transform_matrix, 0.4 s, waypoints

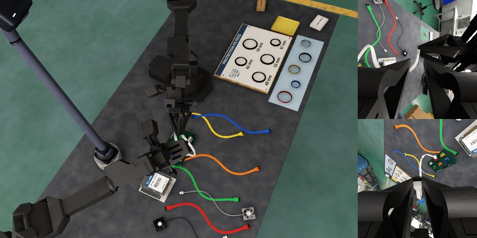R 309 73 280, -4 66 -75, -63 -60 -49, 13. L 279 118 304, 38 -70 -61, 4 -64 76, 21. Camera 643 -285 1234, -35 40 -85, 82 57 -7
right matrix: 0.775 -0.631 -0.040 0.309 -0.454 -0.599 0.659 0.073 -0.440 -0.493 -0.751 0.280; gripper: 0.013
left matrix: 0.924 0.037 0.381 0.279 0.314 -0.644 -0.698 0.118 0.219 0.764 -0.607 0.304; gripper: 0.021

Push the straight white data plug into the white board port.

right matrix: 0.775 -0.630 -0.040 0.309 -0.454 -0.600 0.659 0.073 -0.440 -0.493 -0.751 0.280; gripper: 0.003
